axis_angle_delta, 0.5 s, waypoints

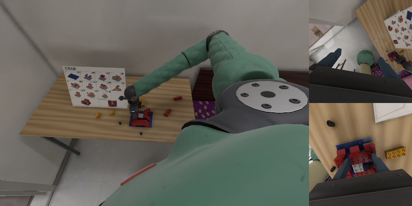R 556 -242 783, 0 0 -100, 74 -67 0, 65. L 733 323 1315, 0 0 -100, 0 -100 0, 110. Head -39 54. Camera 120 -45 1552, 44 -37 -82, -63 -78 1

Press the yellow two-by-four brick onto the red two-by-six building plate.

right position: 1.5 -2.3 3.2; rotation: 0.00 0.00 -1.00 18.9
left position: 0.0 0.0 0.0; rotation: 1.00 -0.08 0.06 0.1
head: 0.1 0.0
